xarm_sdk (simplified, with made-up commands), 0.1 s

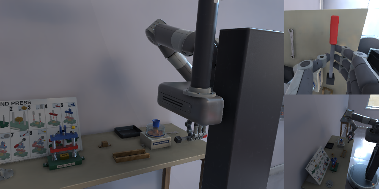R 413 -234 77, 22 1 -97, -97 -4 -23, 6, tips 0 -14 174, 30 15 178, 0 15 178, -30 15 178. Base. Camera -539 572 558, 88 -44 -20, -43 -90 5
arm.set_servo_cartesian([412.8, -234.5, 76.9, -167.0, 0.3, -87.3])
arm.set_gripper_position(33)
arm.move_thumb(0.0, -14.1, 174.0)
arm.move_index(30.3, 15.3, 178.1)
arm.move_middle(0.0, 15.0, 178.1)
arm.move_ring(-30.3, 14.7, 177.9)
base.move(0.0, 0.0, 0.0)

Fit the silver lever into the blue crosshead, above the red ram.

arm.set_servo_cartesian([411.1, -244.9, 59.0, -166.9, -0.1, -87.5])
arm.set_gripper_position(0)
arm.move_thumb(0.0, 9.4, 162.5)
arm.move_index(30.3, -2.5, 170.2)
arm.move_middle(0.0, -2.5, 170.5)
arm.move_ring(-30.3, -2.3, 170.8)
